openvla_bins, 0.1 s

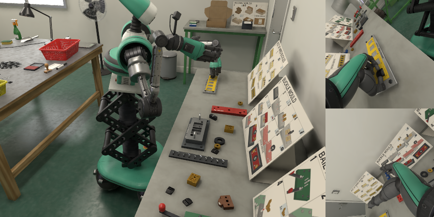R 192 -269 1079, 65 -26 71, 69 59 -41, 96, tips 15 -12 123, 21 106 124, 4 106 125, -12 107 122, -28 104 102. L 344 -212 1759, 10 87 49, 26 -50 83, 11, tips 16 -29 106, 17 -64 108, 6 -45 65, -10 -42 58, -21 -41 52. Base. Camera 731, -1 -86 -51

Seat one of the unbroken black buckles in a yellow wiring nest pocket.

128 128 128 128 128 128 255 128 128 128 128 128 128 128 128 128 128 128 128 128 128 128 128 128 128 128 128 128 19 128 128 128 128 128 128 128 128 128 128 128 128 128 128 128 128 128 128
